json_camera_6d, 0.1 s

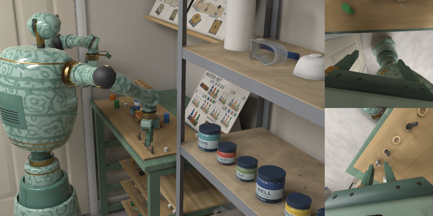R -60 153 1935, -1 93 37, 25 -35 90, 28. L -362 -141 2230, 0 94 35, 14 34 -93, 110. Base. Camera 873, 0 -94 -35
{"right": {"position": [-0.060, 0.153, 1.935], "rotation": [-0.969, -0.098, 0.228, 0.248, -0.353, 0.902], "gripper": 0.028}, "left": {"position": [-0.362, -0.141, 2.230], "rotation": [0.990, -0.049, 0.135, 0.144, 0.343, -0.928], "gripper": 0.110}, "base": [0.000, 0.000, 0.000]}

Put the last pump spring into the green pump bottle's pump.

{"right": {"position": [-0.060, 0.163, 1.938], "rotation": [-0.969, -0.099, 0.228, 0.248, -0.353, 0.902], "gripper": 0.028}, "left": {"position": [-0.362, -0.141, 2.230], "rotation": [0.990, -0.049, 0.135, 0.144, 0.342, -0.929], "gripper": 0.110}, "base": [0.000, 0.000, 0.000]}
